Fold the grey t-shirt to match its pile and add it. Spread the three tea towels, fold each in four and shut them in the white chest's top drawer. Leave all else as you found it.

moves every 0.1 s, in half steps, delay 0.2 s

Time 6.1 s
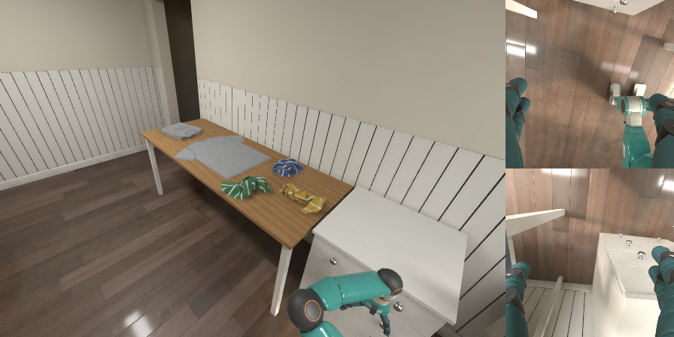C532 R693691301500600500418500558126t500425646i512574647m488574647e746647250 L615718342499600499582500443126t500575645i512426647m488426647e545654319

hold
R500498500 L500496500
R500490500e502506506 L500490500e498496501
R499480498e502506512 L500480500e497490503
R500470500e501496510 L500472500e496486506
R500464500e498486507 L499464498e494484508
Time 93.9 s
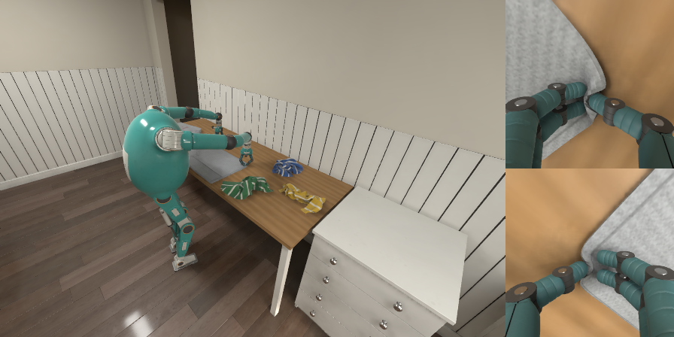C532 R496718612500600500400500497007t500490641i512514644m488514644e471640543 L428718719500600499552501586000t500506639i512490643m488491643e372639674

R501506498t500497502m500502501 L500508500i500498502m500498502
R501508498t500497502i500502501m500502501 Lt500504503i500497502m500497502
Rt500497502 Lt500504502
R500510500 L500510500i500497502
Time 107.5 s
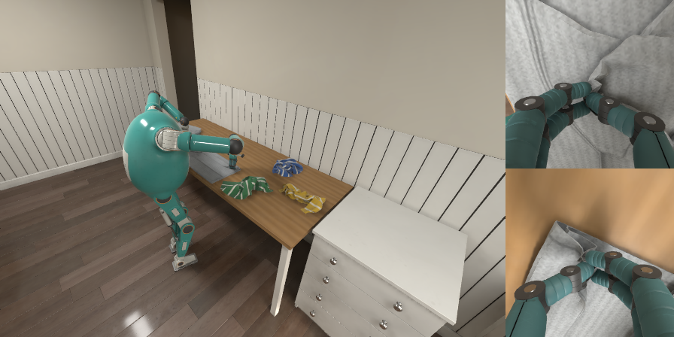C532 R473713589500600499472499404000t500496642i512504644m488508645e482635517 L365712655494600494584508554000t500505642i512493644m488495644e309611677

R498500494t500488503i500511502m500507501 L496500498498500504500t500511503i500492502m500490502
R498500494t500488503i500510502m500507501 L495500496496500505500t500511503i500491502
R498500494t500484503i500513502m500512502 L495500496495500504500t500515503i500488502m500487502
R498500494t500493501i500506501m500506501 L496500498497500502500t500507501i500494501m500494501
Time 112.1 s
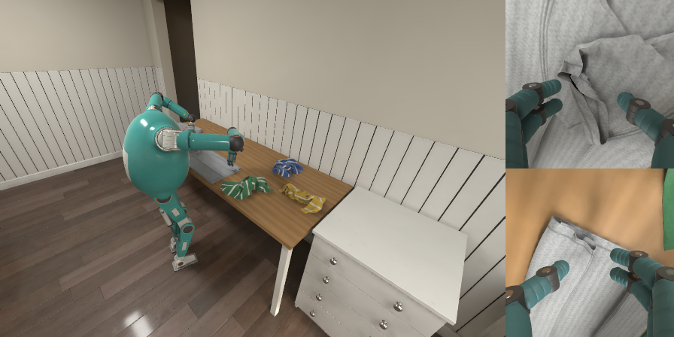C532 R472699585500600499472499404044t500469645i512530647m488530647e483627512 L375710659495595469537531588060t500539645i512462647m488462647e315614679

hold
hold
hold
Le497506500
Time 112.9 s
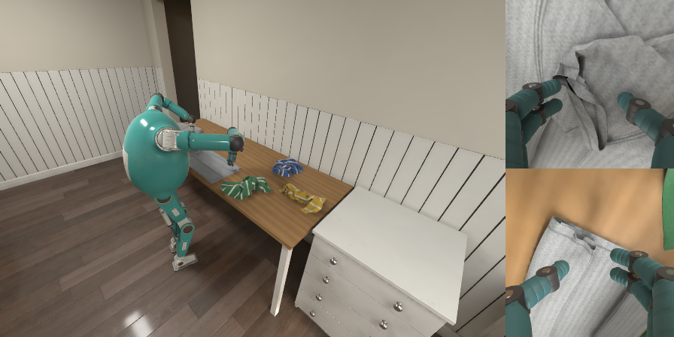C532 R472700585499600499472499404044t500469645i512530647m488530647e484628512 L374712659495595469537531588060t500539645i512462647m488462647e313617679

Le488520497
Le489524498
Le488524497
L498502494
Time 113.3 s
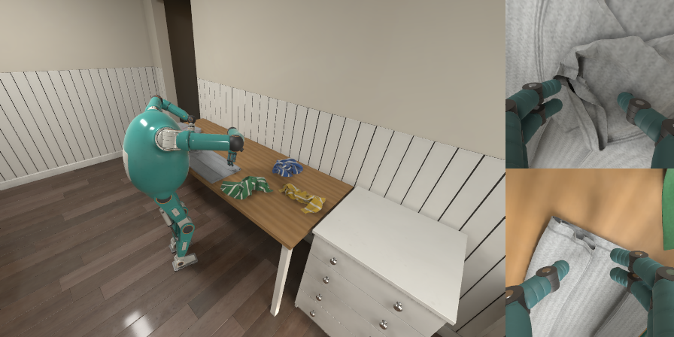C532 R472699585500600499472499404044t500469645i512530647m488530647e483627512 L375711659495595469537530588060t500539645i512462647m488462647e312620679

L498498487e490510497
L496502475
L498500467
L499498466
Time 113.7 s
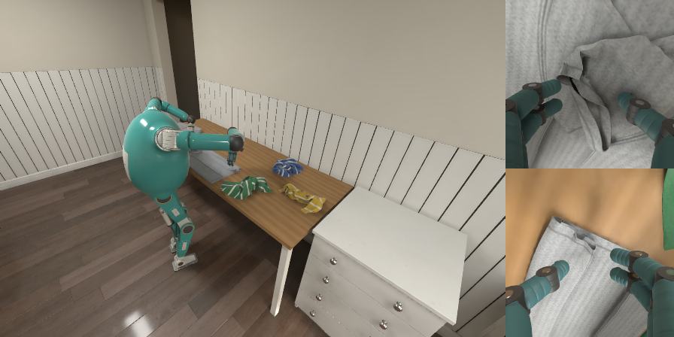C532 R472700585499600499472499404044t500469645i512530647m488530647e484627512 L374712656495595469537531588060t500539645i512462647m488462647e309625678

L496502461
L495502459
L496500461500498500500
L497500462
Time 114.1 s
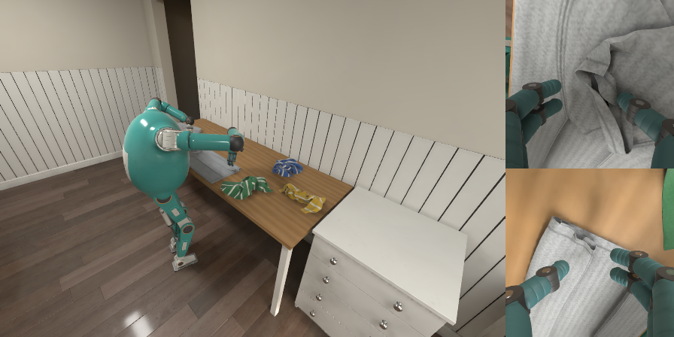C532 R472699585500600499472499404044t500469645i512530647m488530647e484627512 L373711648495595470537530588060t500539645i512462647m488462647e309625678

L498500464
L499502466
L499502466
L498500467
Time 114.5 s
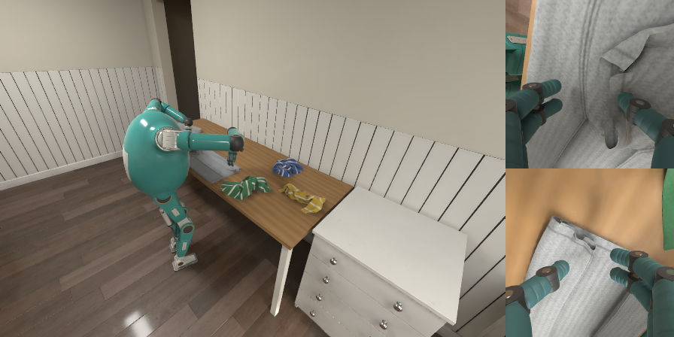C532 R472699585500600499472499404044t500469645i512530647m488530647e484627512 L373711641495595470537530588060t500539645i512462647m488462647e309626678

L499500468
L500500470
L500500470
L500500470
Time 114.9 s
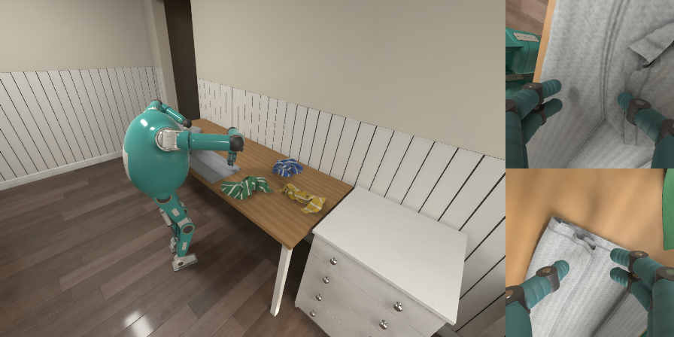C532 R472699585500600499472499404044t500469645i512530647m488530647e484627512 L373711634496595470537530588060t500539645i512462647m488462647e310628678

L501500472
L501496472
L501492472
L504484475
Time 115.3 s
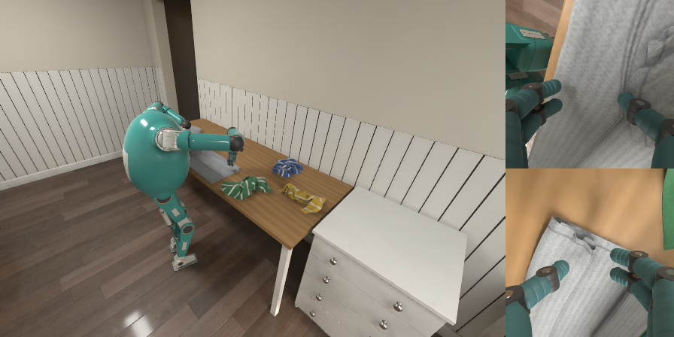C532 R472699585500600499472499404044t500469645i512530647m488530647e484627512 L373711627496595470537530588060t500539645i512462647m488462647e313633679

L507476480e504522499
L511472484e490568487
L510472487e484618469
L511472494e491622462
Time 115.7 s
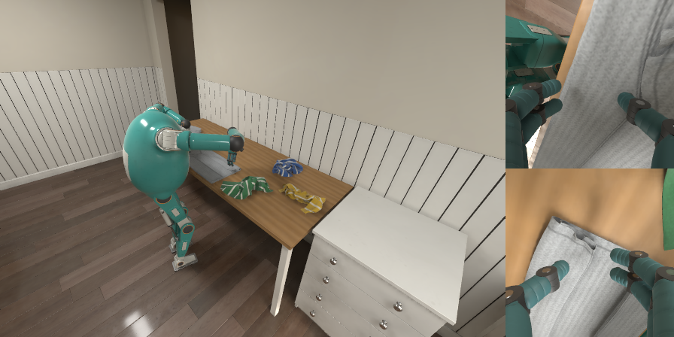C532 R472700585500600499472499404044t500469645i512530647m488530647e484627512 L375706623496595470537530588060t500539645i512462647m488462647e313640678

L512470499e508578474
L516470501e522524496
L517474502e526490511
L516478505e521484512
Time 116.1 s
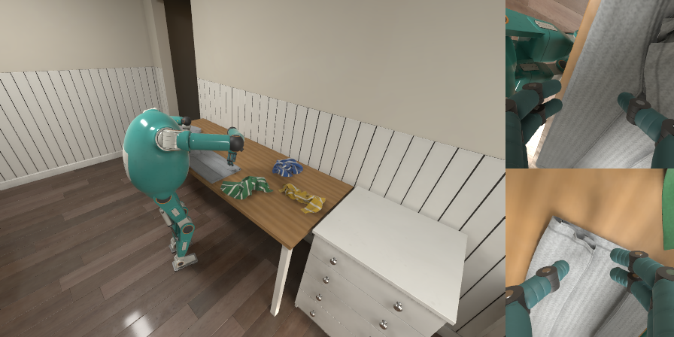C532 R472699585500600499472499404044t500469645i512530647m488530647e484627512 L377700622496595470537530588060t500539645i512462647m488462647e314657673

L514482505
L511488504
L504494502
hold
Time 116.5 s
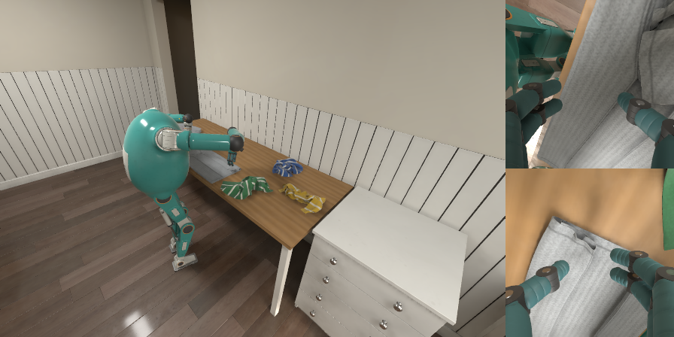C532 R472699585500600499472499404044t500469645i512530647m488530647e484627512 L380696623496595470537530588060t500539645i512462647m488462647e318655675

hold
hold
B498500497
B494499485
B488497468
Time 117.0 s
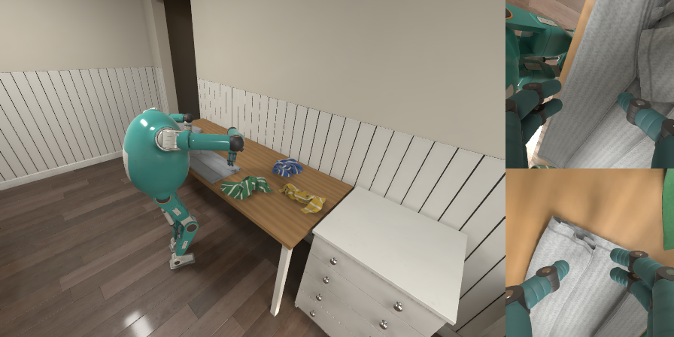C532 R472699585500600499472499404044t500469645i512530647m488530647e483627512 L380696623496595470537530588060t500539645i512462647m488462647e318654675

B481496452
B476495441
L499500499500500500500 B474495435
B474495434
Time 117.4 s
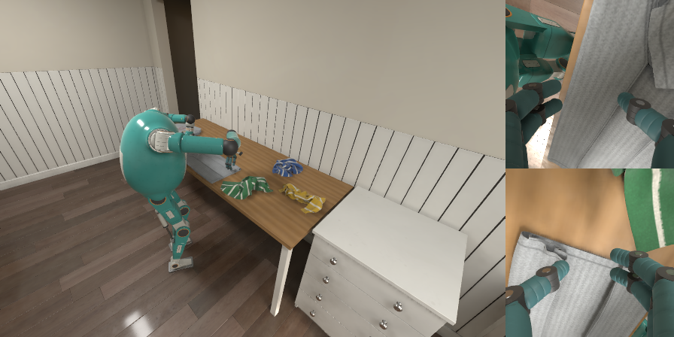C532 R471700569499600499462499408044t500469645i512530647m488530647e476627499 L384696617492595470546530584060t500539645i512462647m488462647e325654675

B476496438
B480496449
B486497462
B492498480
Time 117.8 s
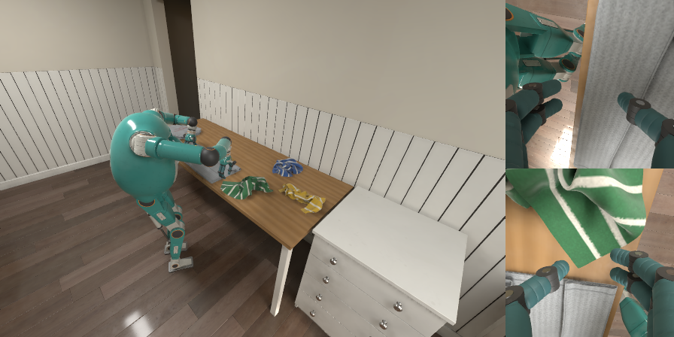C532 R463699538500600500443500418044t500469645i512530647m488530647e452627465 L388696603486595473562530572060t500539645i512462647m488462647e345654672

hold
hold
hold
hold
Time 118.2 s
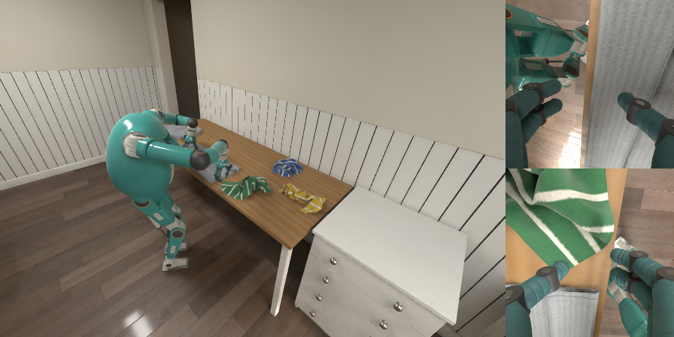C532 R462699534499600500441499420044t500469645i512530647m488530647e447627461 L389696601485595473565530570060t500539645i512462647m488462647e348654671

hold
E498499
E482490
E458475
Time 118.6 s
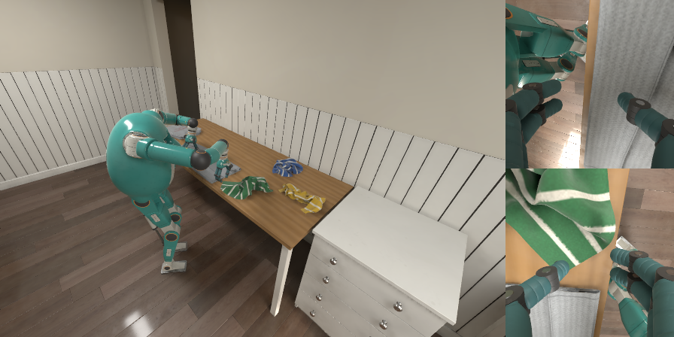C532 R462699534499600500441499420044t500469645i512530647m488530647e447627461 L389696601485595473565530570060t500539645i512462647m488462647e348654671

E437463
E435462
E454473
hold
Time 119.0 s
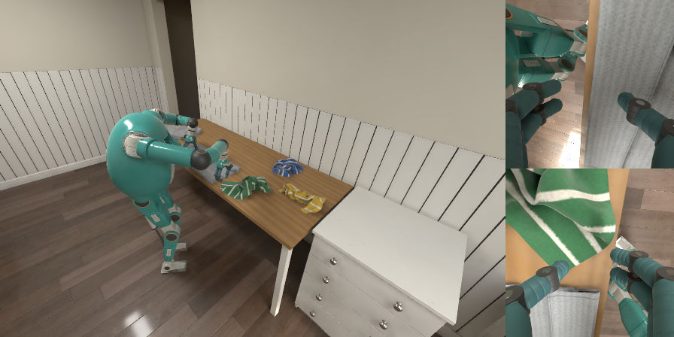C532 R462699534499600500441499420044t500469645i512530647m488530647e447627461 L389696601485595473565530570060t500539645i512462647m488462647e348654671

hold
hold
hold
hold
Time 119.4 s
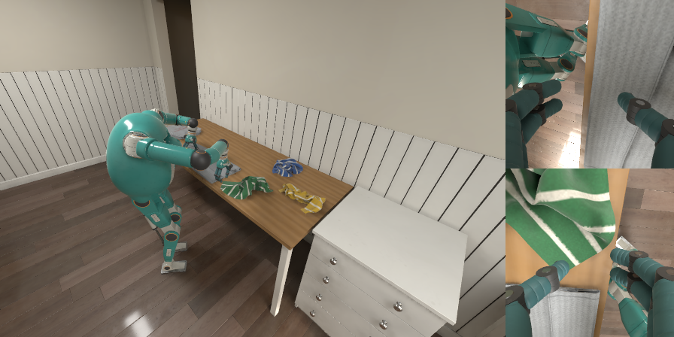C532 R462699534499600500441499420044t500469645i512530647m488530647e447627461 L389696601485595473565530570060t500539645i512462647m488462647e348654671

hold
R498498501500508500500 L508498502501502498500i500501500
R495498505500516500500 L515498506501504498500t500499500m500501500
R493496509500524500500 L523498509503506497500t500496500i500503500m500503500
R491496508500528500500 L528498510504506495500t500498500i500502500m500502500
R491496510500532500500 L535496510504508495500t500495500i500504500m500504500
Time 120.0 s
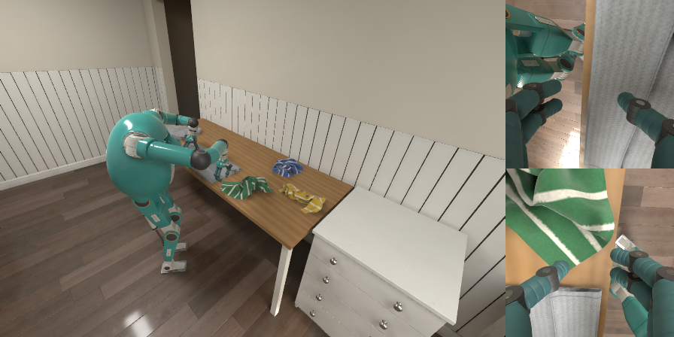C532 R461699534499600500436499423044t500469645i512530647m488530647e447627461 L390696602486595474566529569060t500539645i512462647m488462647e349654671

R489496509501536498500 L537496510504508495500t500499500i500501500m500501500
R489496509501536498500 L539496509504508495500t500496500i500503500m500503500
R491496510500536500500 L539498509504508495500t500499500i500501500m500501500
R490498512500536500500 L540498507502510494500t500501500
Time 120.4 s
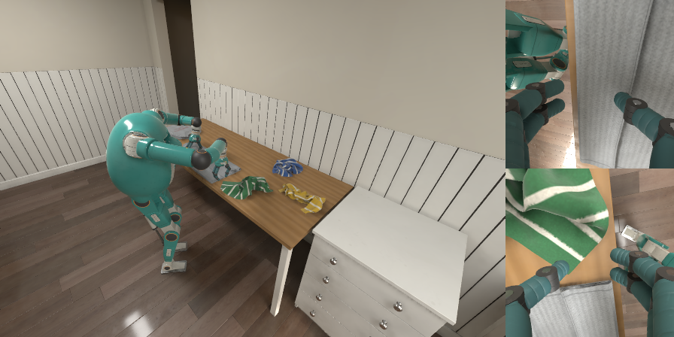C532 R459698536500600500418500443044t500469645i512530647m488530647e448627463 L399695604488597477571524566053t500535645i512465647m488465647e356654670

R488498511500536500500 L540498507502510492500t500499500i500501500m500501500
R489496509500536500500 L540498507504508493500t500499500
R489496509500536500500 L540498505504508495500t500499500e531492494
R488498511500536500500 L543500504504508495500t500496499i500503499m500503499e531490494
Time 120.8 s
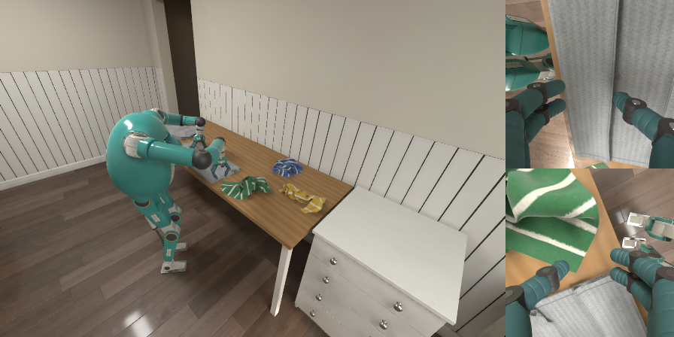C532 R456697539500600500405500468044t500469645i512530647m488530647e448628465 L407694606491598480577519561051t500534645i512466647m488466647e361655669

R488500511500536500500 L543500504504508493500t500498500i500503500m500503500
R489498509500536500500 L543498504504508493500t500496499i500504499m500504499
R489500509500536500500 L541500503504508495500t500499500i500502500m500502500
R489500509501536498500e502496509 L543500502504508495500t500496500i500503500m500502500
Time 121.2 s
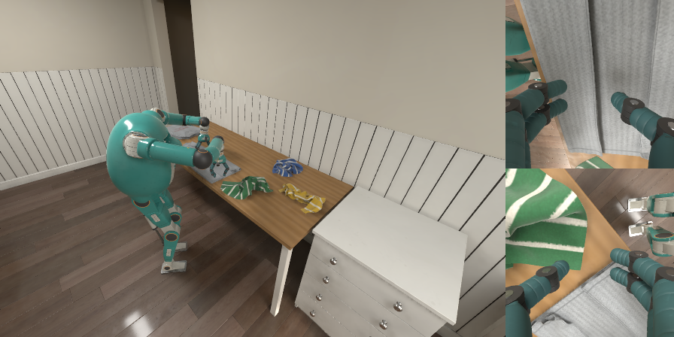C532 R454697541500600500400500495044t500469645i512530647m488530647e448629466 L417694607494598483581514556045t500531645i512469646m488469646e368653667

R491500510501536498500 L543500502504510493500t500501501i500500501m500500501
R491498510500536500500 L544500500504512495500
R489500509500536500500 L546500499503512497500i500499500
R489502509500538500500 L548500499503514497500e537486486
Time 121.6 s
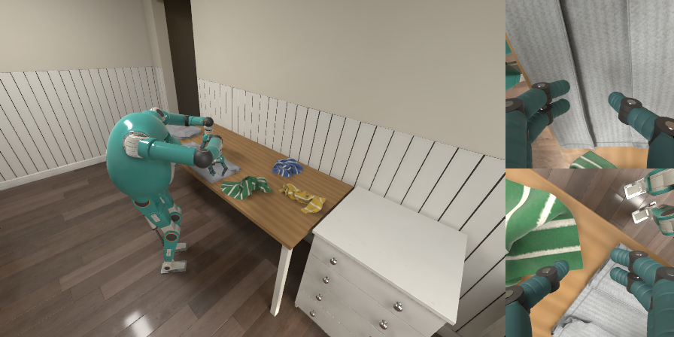C532 R452697543500600500402500522044t500469645i512530647m488530647e449629468 L426694608497599486586510551042t500530645i512471647m488470647e374653664

R489502509500536500500 L548500499505514497500e538474490
R488500511500536500500 L549500497505514497500e540478484
R488500511502536501500 L551502496505514497500
R488502511502536501500 L554502495505516497500
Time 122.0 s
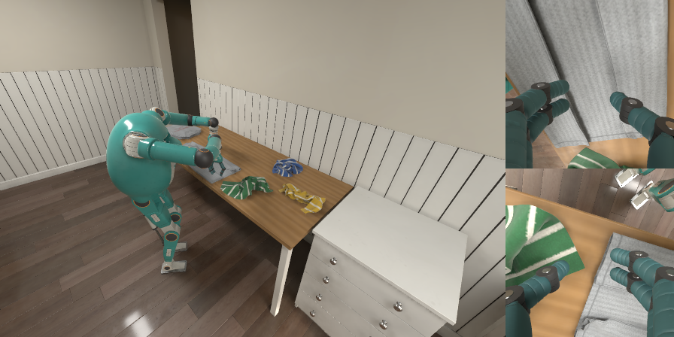C532 R449697545500600500412500548044t500469645i512530647m488530647e449630470 L436695607497599490591507542044t500531646i512470647m488470647e383650661

R487504509500536500500 L552504494505516497500
R489502509500536500500 L552504494505514497500
R489502509500536500500 L552504492505514497500
R489504509500536500500 L555504491505514497500
